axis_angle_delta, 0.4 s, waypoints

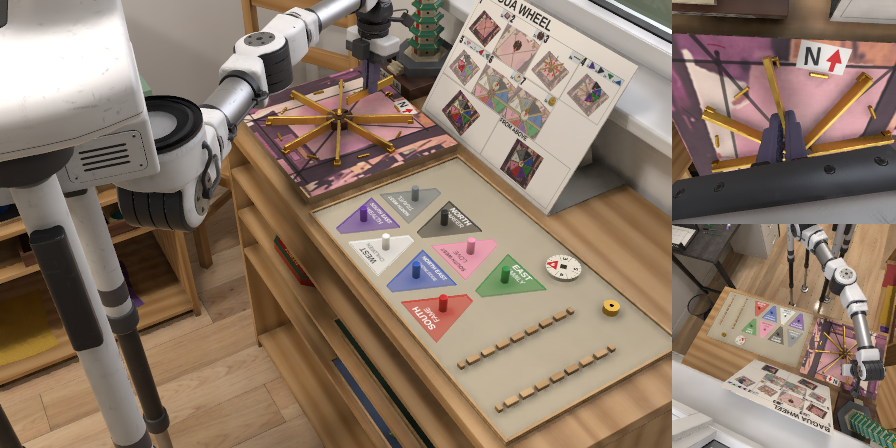R 704 521 71, -8 -4 -100, 45 -89 0, 5. Base. Camera 243 -871 939, 19 74 -65, 96 -29 -4

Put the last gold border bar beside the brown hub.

position: -0.7 -0.4 -0.9; gripper: 0.0
base: 0.0 0.0 0.0
